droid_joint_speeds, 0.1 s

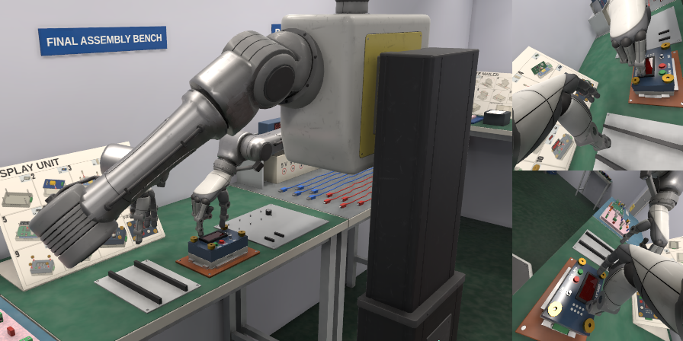R joints 46 38 -79 120 48 -49 3, 435 22 887, 1 0 -100, 4 100 0, 40, tips 12 11 134, 16 88 135, 7 47 80, -11 43 71. L joints 20 52 -47 125 41 -57 14, 506 180 910, 0 0 -100, -64 77 0, 84, tips 11 -1 133, 26 -101 135, 7 -101 135, -11 -43 71. Torso joints 845. Base. Camera -497 898 1418, 64 -72 -28, -75 -66 0

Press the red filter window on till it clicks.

[0.00, 0.00, 0.00, 0.00, 0.00, 0.00, 0.00, 0.68, 0.006, 0.035, 0.000, -0.001, -0.035, 0.000, 0.000, 0.000, 0.000, 0.000, 0.000, 0.000, 0.00, 0.00, 0.00, 0.00, 0.00, 0.00, 0.00, 0.19, 0.000, 0.000, 0.000, 0.000, 0.000, 0.000, 0.000, 0.000, 0.000, 0.000, 0.000, 0.000, 0.000, 0.000, 0.000, 0.00]
